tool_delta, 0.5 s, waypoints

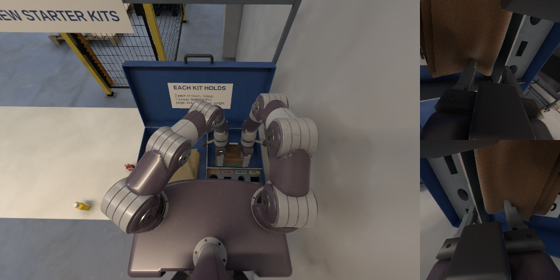R 192 882 338, 0 92 -40, -2 40 92, 62. L 56 883 342, 1 92 -39, 1 -39 -92, 60. Base. Head 0 62. Camera 1749, 0 88 47, 100 0 0

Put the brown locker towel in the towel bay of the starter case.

R500498500501500500500 L500501500498500500500
